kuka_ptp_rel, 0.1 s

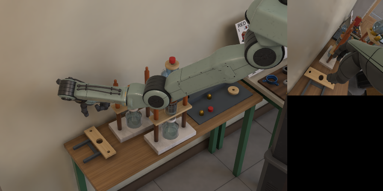R joints -35 49 43 -34 -111 131, 664 257 239, 15 -3 -99, -16 -99 0, 64, tips 20 14 149, 31 97 150, 8 97 150, -13 48 80. Torso joints 718. Base. Camera -410 994 1509, 53 -51 -68, -71 -71 -2

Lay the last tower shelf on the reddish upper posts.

PTP_REL {A1 -0.04, A2 0.11, A3 0.16, A4 -0.05, A5 -0.25, A6 -0.12}
SET_torso({t1 -9.2})
